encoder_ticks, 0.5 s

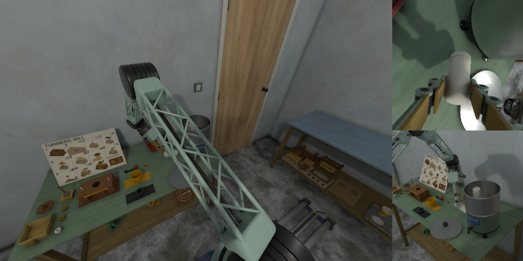R joints -11 61 80 -24 69 -100, 813 24 834, -35 -46 -82, -70 -45 55, 48. Torso joints 143. Camera 57 169 1588, 71 -38 -59, -47 -88 0
1920,2740,2963,1772,2828,909,48,143

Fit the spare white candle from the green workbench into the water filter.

2069,2770,2856,2160,2973,398,38,143
